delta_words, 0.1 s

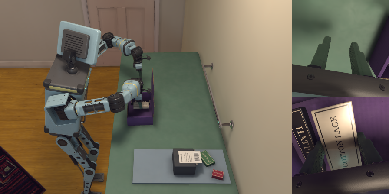R -47 1376 1571, 14 99 0, 2 0 -100, 56. L -51 1292 1836, 13 99 -2, 2 -2 -100, 34. Base. Camera 1435, -1 64 77, 100 1 0

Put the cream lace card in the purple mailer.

R right 3 down 29 tipaway 0 close 4 L right 0 B500500500
